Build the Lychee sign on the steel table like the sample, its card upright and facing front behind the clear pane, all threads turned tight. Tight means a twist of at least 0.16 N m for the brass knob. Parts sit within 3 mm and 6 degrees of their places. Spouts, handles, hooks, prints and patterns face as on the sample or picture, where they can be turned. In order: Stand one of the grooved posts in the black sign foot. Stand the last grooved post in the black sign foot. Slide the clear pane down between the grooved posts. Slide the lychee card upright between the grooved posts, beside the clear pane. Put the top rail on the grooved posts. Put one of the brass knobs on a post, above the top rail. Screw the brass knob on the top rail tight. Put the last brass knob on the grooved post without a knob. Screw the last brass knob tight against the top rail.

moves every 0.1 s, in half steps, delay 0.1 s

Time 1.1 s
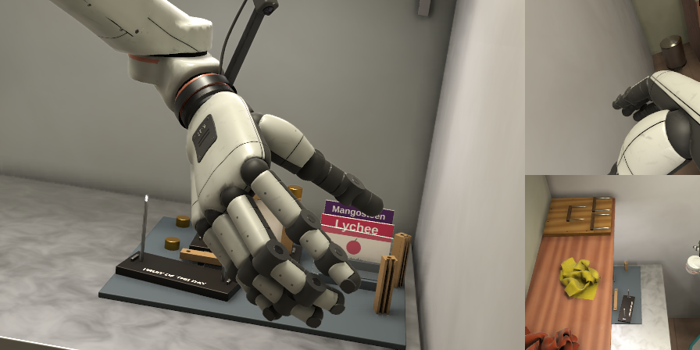C516 R529566438586549485475515404136t521485675i530648677m506649678r482650673l460647646e426495402

hold
Ri499500500m500498500
Ri497500500m500473498r500485502l500497502
Ri494500500m501437479r501441491l502469509
Ri493500499m502422446r502416458l509424494
Rm503443439r503428424l511413455
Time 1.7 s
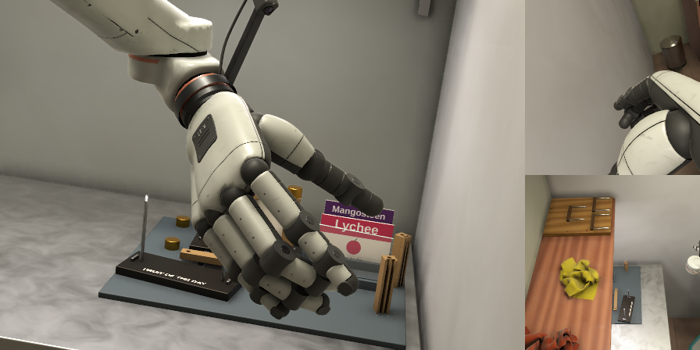C516 R529566438586549485475515404119t521485675i525648677m506602667r483609671l461628653e426495402

Rm502476455r501466433l506444432
Rm501495482r501493464l502483451
Rm500498491r501500491l501501480
Ri499501500m500500494r501501497l501501493
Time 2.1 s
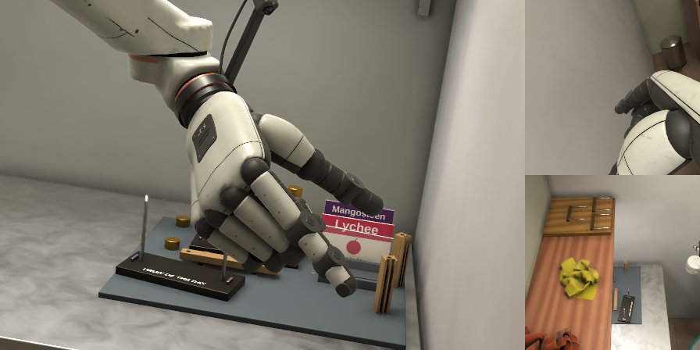C516 R529566438586549485475515404097t521484675i522643678m509562611r485556596l469554591e426495402

R503500502500498500500t500506501i499496500l501501495
R506504509500494503500t500511501i500490500l500501496
R510508517501488506500t500513501i500488500
R514510528501480508500t500513500i500489500
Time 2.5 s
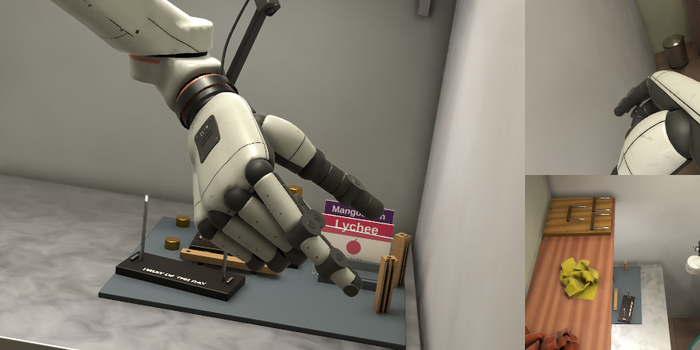C516 R530567440585551488477515404085t522493676i521635678m509562606r486557594l470555585e426495402

R519514539502474511500t500512500i500488500
R518516546502470514500t500513500i500488500
R516518552501466516500t500513500i500489500
R512516551501464516500t500512500i500488500
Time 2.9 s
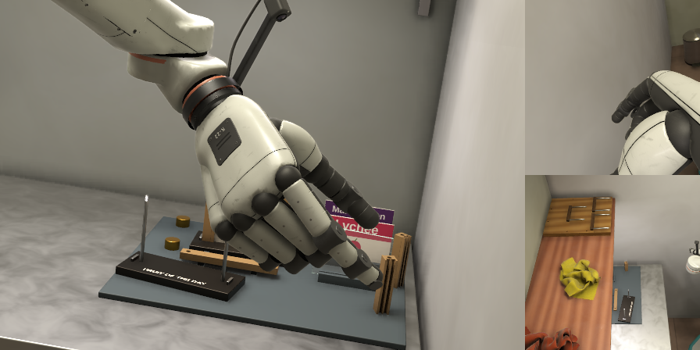C516 R533571450581558505495515401062t522508677i521620678m509562606r486557594l470555585e425495402

R507516550501464516500t500511500i500488500
R503514550498464516500t500510500i500488500
R499514549498466516500t500510500i500488500
R494514548498466516500t500509500i500494500
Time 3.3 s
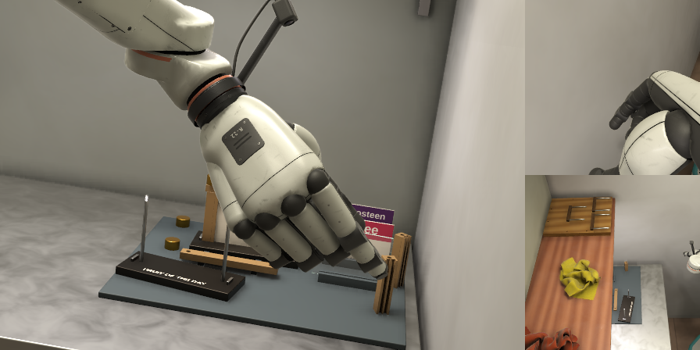C516 R534575462570567523519514403041t522522677i522606678m509562606r486557594l470555585e425495400

R491514546496464515500t500510500i500494500
R488514543495464514500t500499500i500498500
R485512541495466514500t500508499i501487498m500500498r500500498l501500498
R483510537495466514500t500502500i500497500m500500499r500499500l501500500
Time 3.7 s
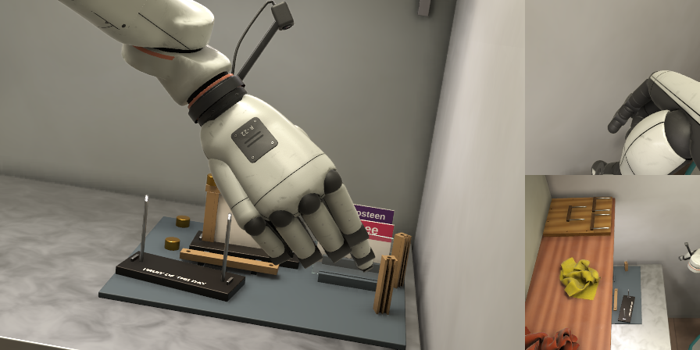C516 R532579473555575537541514410030t522529677i522600678m509562606r486557594l470555585e424495399

R479510535492464514500t500504500i499499500m500500501r500500501
R478510533492466514500t500502500i499500500m500500501r500500501l500500501
R476510529493466512500t501514497i501487496m500500497r500501497l500501498
R475510527492466511500t500502500i500501500m500501500r500500501l500501500
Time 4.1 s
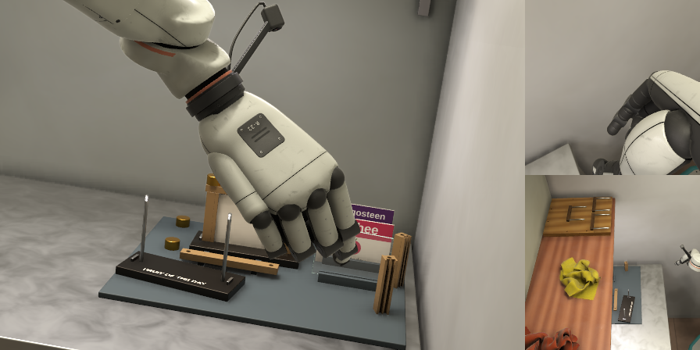C516 R526582482536582544561514422023t522534676i522595678m509562605r486557594l470555585e423495398

R473508523489466512500i499505501m500500501r500500501l500500501
R473506520490466510500
R471506516490466510500
R470506513488466509500l501500500
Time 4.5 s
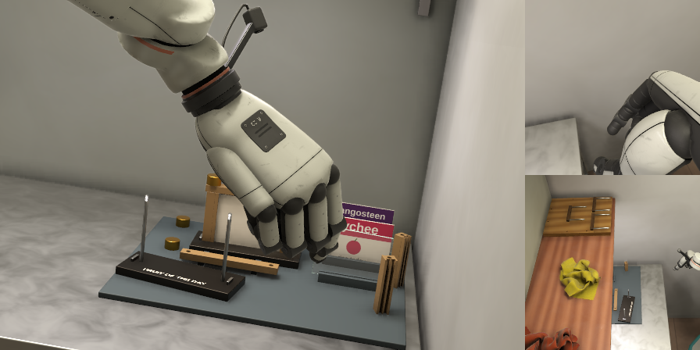C516 R519585487518588544578514439022t522536676i522597678m509562605r486557594l469555585e421495396

R472506511487466508500
R472506507487468508500
R472502504487468508500
R472502501488466506500
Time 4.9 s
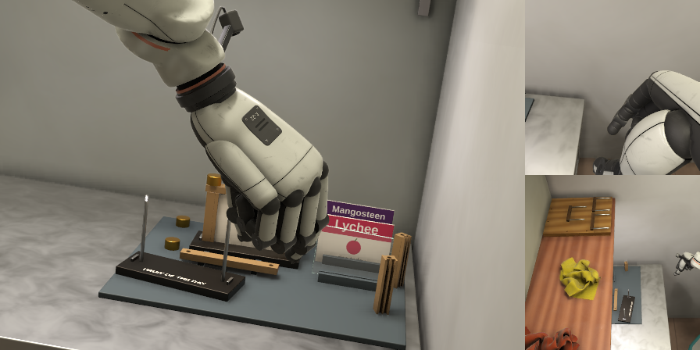C516 R512587489502593537590514459023t521536676i521597678m509562605r486557594l470556585e420495395

R474502498488466506500
R476500495486468505500
R478498496485468504500
R478498493486466502500
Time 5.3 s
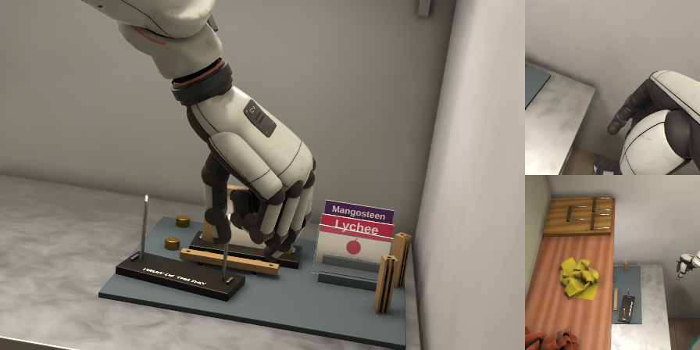C516 R506587488491596526597514482023t521536676i521597678m509562605r486557594l470556585e419495393

R479498492486466502500
R481498488484468501500
R486496489486468499500
R487494488486466499500
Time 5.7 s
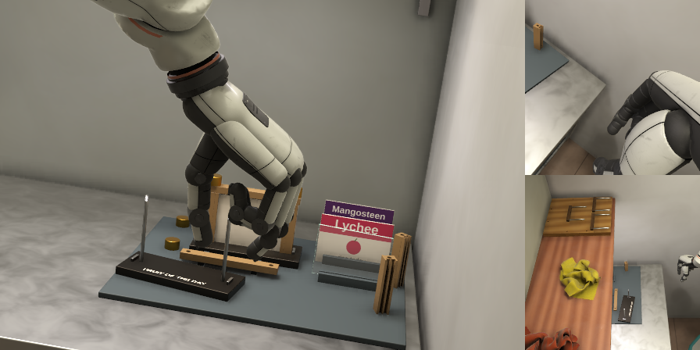C516 R501587486485598511599514505023t521536676i521597678m509562605r486557594l470556585e418495391

R488494486486468499500
R491494486485468496500
R494492485486468495500
R495490486486468495500
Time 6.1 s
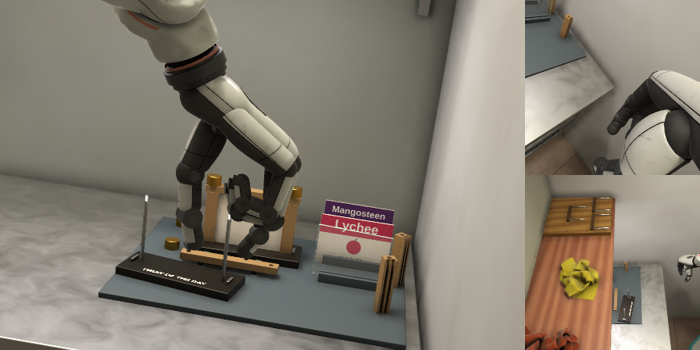C516 R499586482487599496595514529023t521536676i521597678m509562605r486557594l470556585e416496390

R497490488486468495500
R500488487486468495500
R502486487488468493500
R503486490488466493500
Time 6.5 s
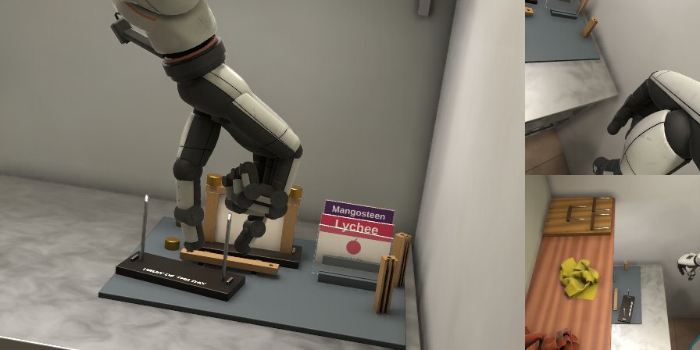C516 R498583479494598483586514550023t521536676i521597678m509562605r486557594l470556585e415496388

R504484491489466492500
R506482492490468490500
R508482493490468490500
R508482496490468490500
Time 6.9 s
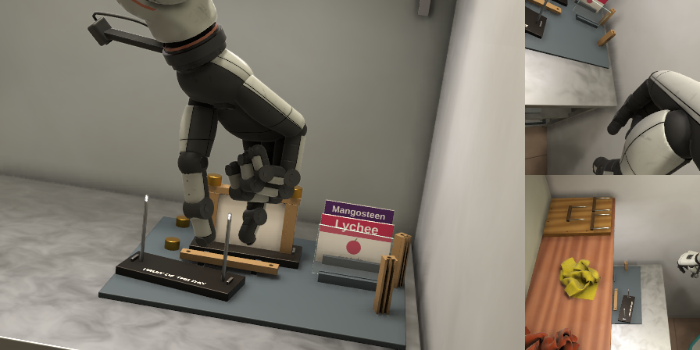C516 R500580476506596474571514569023t521536676i521597678m509562605r486557594l470556585e413496386

R508480499490468490500
R508478499491468488500
R507476500492468487500
R508474503492468487500
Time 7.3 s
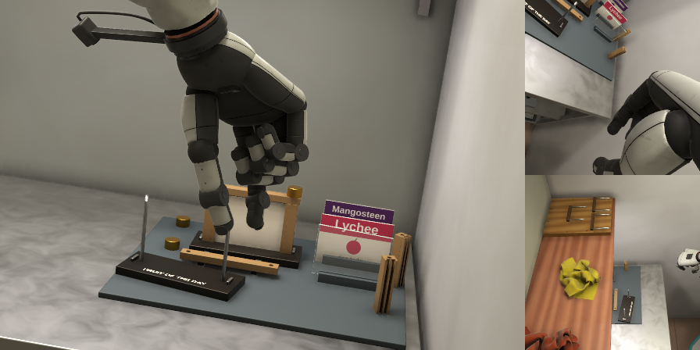C516 R503575476521593471553514584023t521536676i521597678m509562605r486557594l470556585e412497385

R508474506494468488500
R508472506495468486500
R507470508495468486500
R504470508497470488500
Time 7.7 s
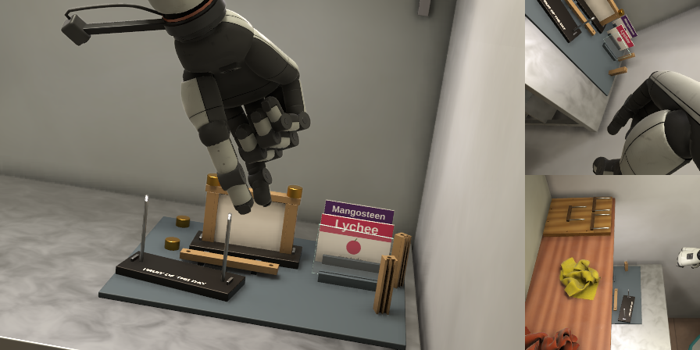C516 R505569478539588474532514594023t521536676i521597678m509562605r486557594l470556585e410498383

R503470510498472489500
R501468508498474489500
R498472509498476489500
R498474509499478492500
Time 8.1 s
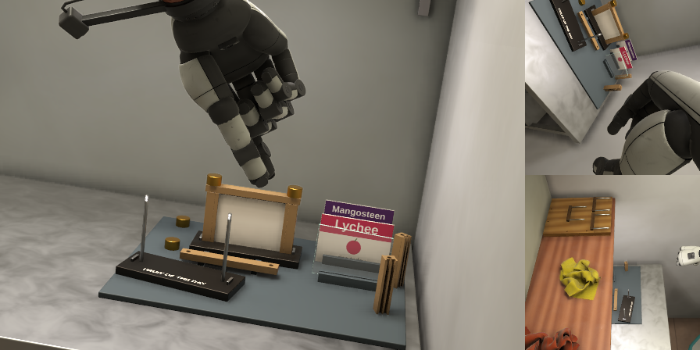C516 R507562480551584481513514598023t521536676i521597678m509562605r486557594l470556585e408498381

R498478506500484493500
R498482503501490496500
R499490502501494498500
hold
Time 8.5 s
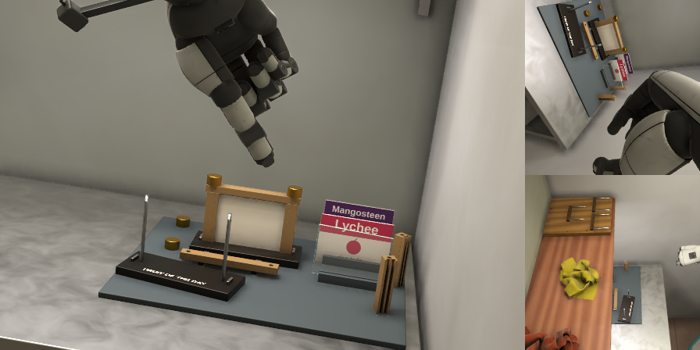C516 R506557482557581487502514599023t521536676i521597678m509562605r486557594l470556585e406499379

R501500498
hold
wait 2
B501500501
B507497506
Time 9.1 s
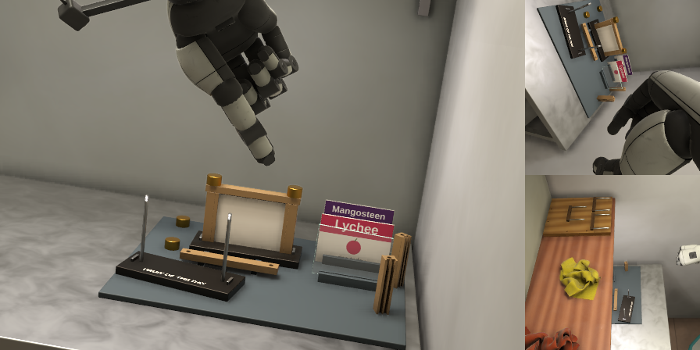C516 R506557482557581488502514599023t521536676i521597678m509562605r486557594l470556585e406499379

B517491516
B529485527
B539481537
B546478544
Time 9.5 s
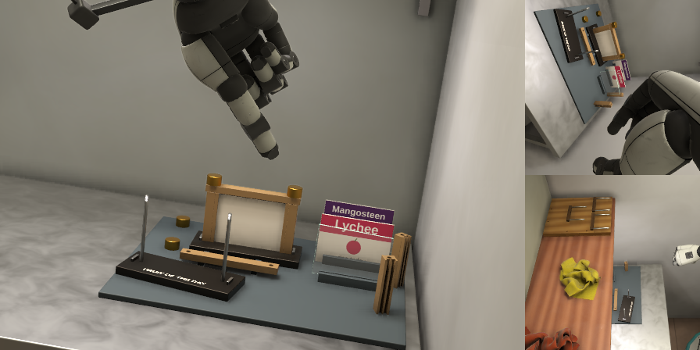C516 R508557490558581491497513599023t521536676i521597678m509562605r486557594l470556585e413499383

B552476549
B556475553
B556475554
B556475553
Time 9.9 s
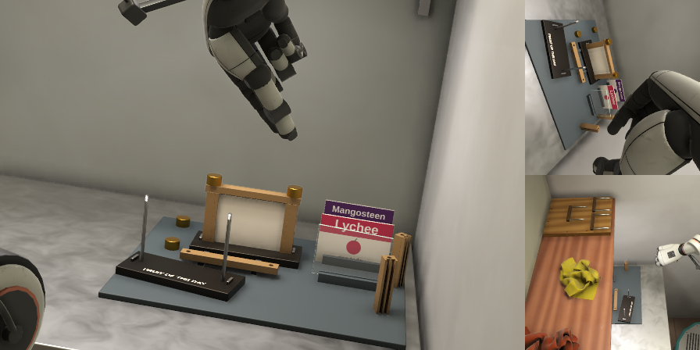C516 R512557517559581499483514598023t521536676i521597678m509562605r486557594l470556585e434499397

B551476548
B545479543
B536483536
B526488525
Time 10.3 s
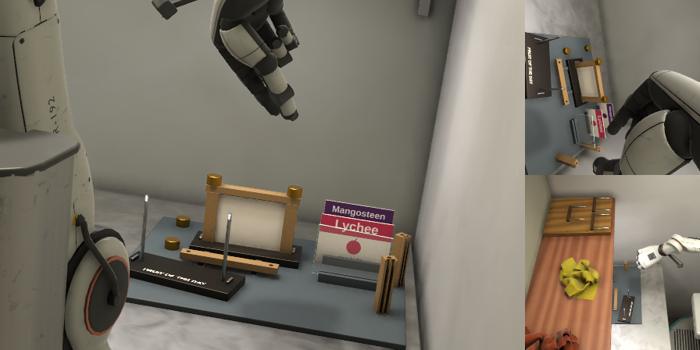C516 R512557545558581508468514594023t521536676i521597678m509562605r486557594l470556585e452499414

B515492515
hold
hold
hold
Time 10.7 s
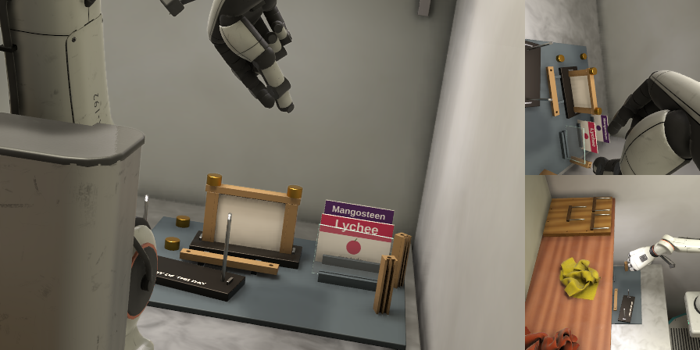C516 R511557554558581510463514592023t521536676i521597678m509562605r486557594l470556585e458499420

hold
hold
hold
hold
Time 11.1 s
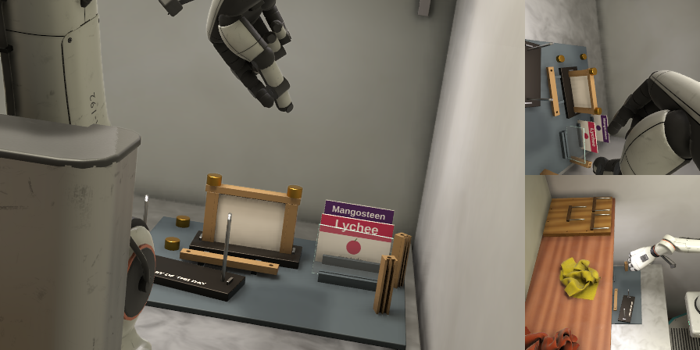C516 R511557554558581511463514592023t521536676i521597678m509562605r486557594l470556585e458499420

R508506505t500501500i500499500
R518512510t500505499i500495499m500500498r500500498l500500499
R532526518500498500500t500502500i500498500m499500500r500500499l500500499
R546536526501496502500t500504499i500496499m500500499
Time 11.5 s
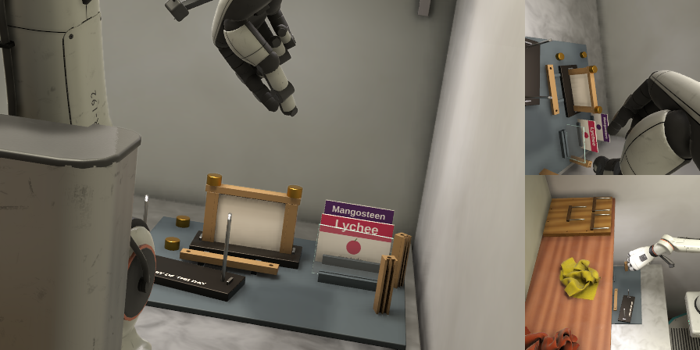C516 R513559555557581511463514592019t522538676i522595678m509562604r486557593l470556584e458498422

R561548536501494502500t500499501i500501501m500500501r500500501l500500501
R569554542501494502500
R572558543501494502500
R572558543t500499500
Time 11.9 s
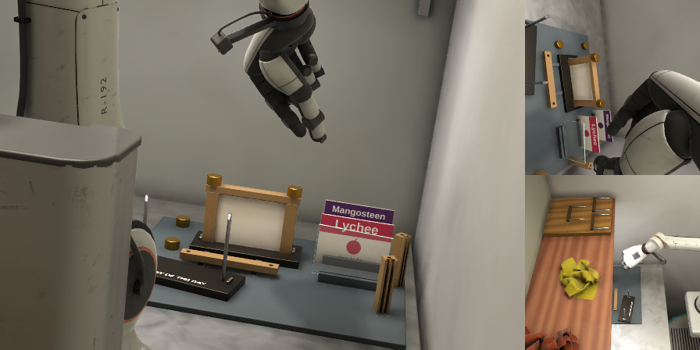C516 R527570564555582513459513590019t521538677i522596679m509561605r486557594l469556585e461496435

R572556543503496501500
R572556543503494501500
R572556543502494499500
R572556543502494499500
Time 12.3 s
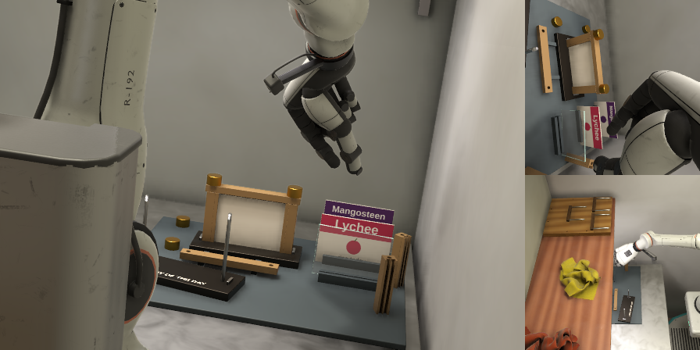C516 R542583574553583515456513589020t521537677i522596679m509562605r486557594l469556585e470495452

R570556544503494501500
R570556544503494501500
R569556542503494501500
R569554542504494500500
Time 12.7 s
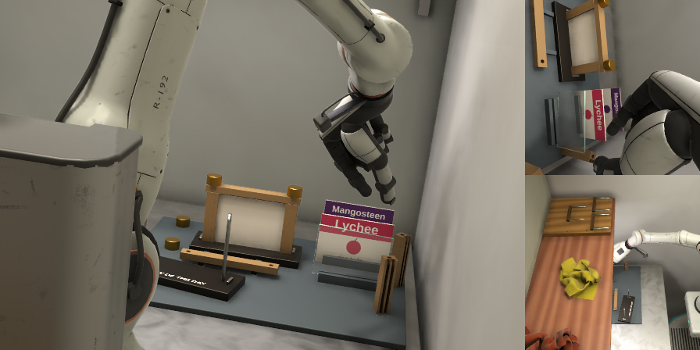C516 R558596584552584516452512587020t521537677i522596679m509562605r486557594l469556585e483499468

R562548538504494500500
R551540530
R534524522502496499500
R517512513
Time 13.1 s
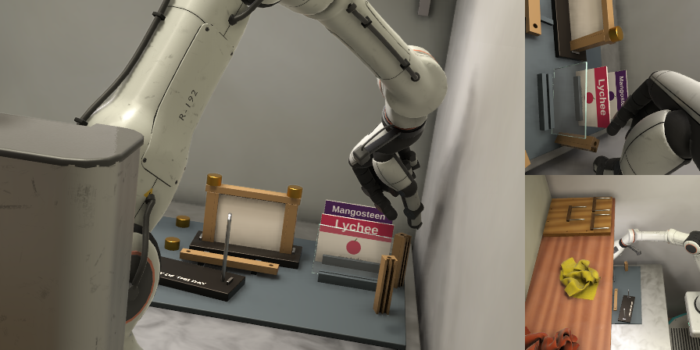C516 R571607591550584519449511586020t521537677i522596679m509562605r486557594l469556585e496507480

R506502506
hold
hold
hold
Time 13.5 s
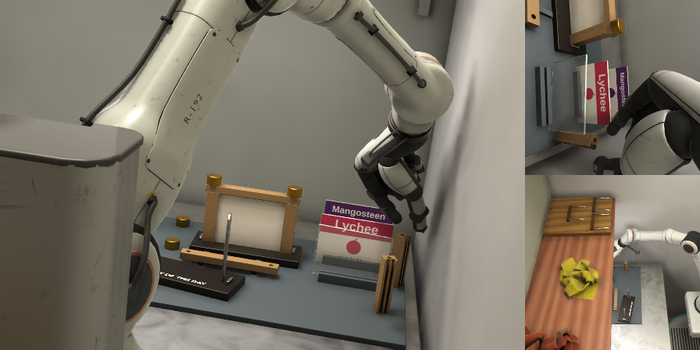C516 R573608593550584520449511585020t521537677i522596679m509562605r486557594l469556585e498509482

hold
hold
R496496498
hold
R498496497
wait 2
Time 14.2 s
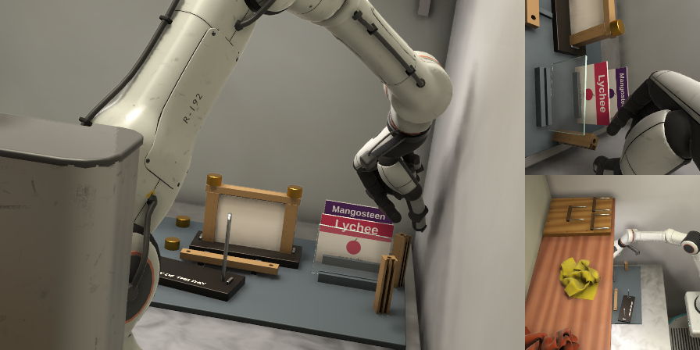C516 R572608593550584520449511585020t521537677i522596679m509562605r486557594l469556585e498508482

R497506499
R496518500
R496532500
R497538499t500503500i500495499
R499532498t500505500i500493499
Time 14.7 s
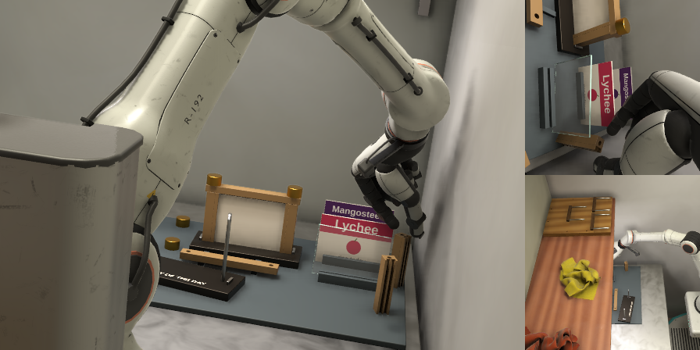C516 R572612593550584520449511585020t521537677i522596679m509562605r486557594l469556585e499509483

R499520498502500499500t500505500
R498508497t500504500i500496500
Rt500504500i500496500
Rt500504500
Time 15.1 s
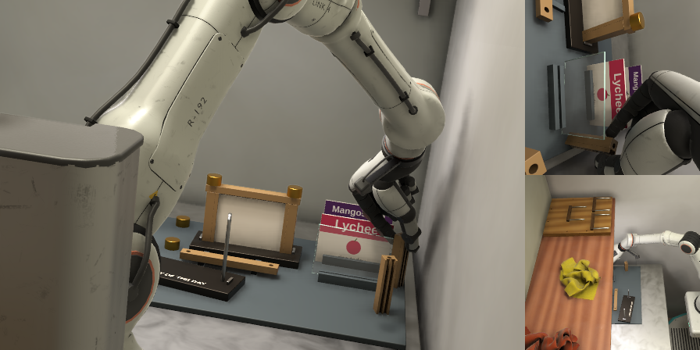C516 R572617593551584520449511585012t522542677i522589678m509562605r486557594l469556585e500510485

Rt500504500i500496500
Rt499500500i500499500
Rt500503499i500497499r500500499l501500499
Rt501507498i501494498m500500496r500500496l501500496
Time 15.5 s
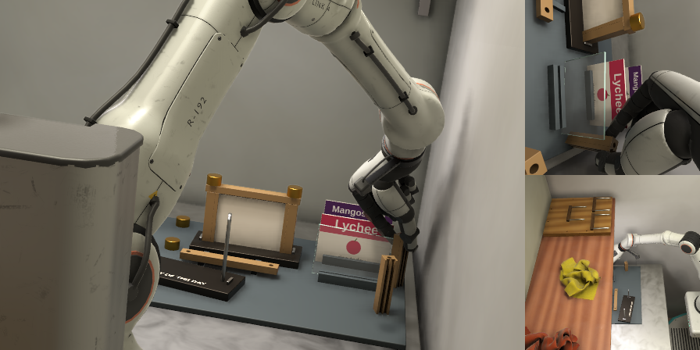C516 R572617593551584520449510585008t522545677i522587678m509562605r486557594l469556585e500510485

Rt501510497i501491497
R499496498m500500495r500500496l501501496
R499488498t500509498i501491498m500500495r500500496l501501496
R499474498r500500496
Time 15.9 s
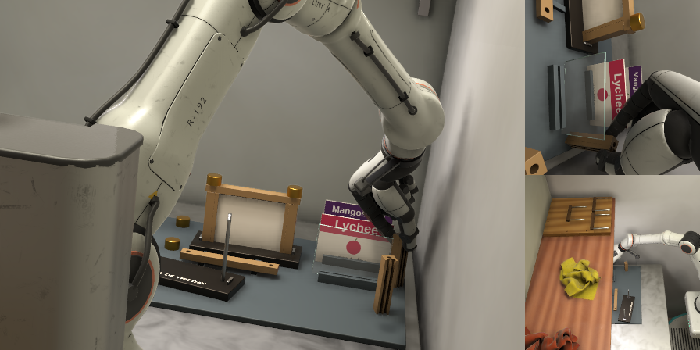C516 R572617593551584520449510585006t522547676i522586678m509562601r486557590l470556581e500510485

R499450498m500500496r500501496l500501497
R499432498m500500496r500501496l500501497
R499418498
R498414497m500500496r499501496l500501497
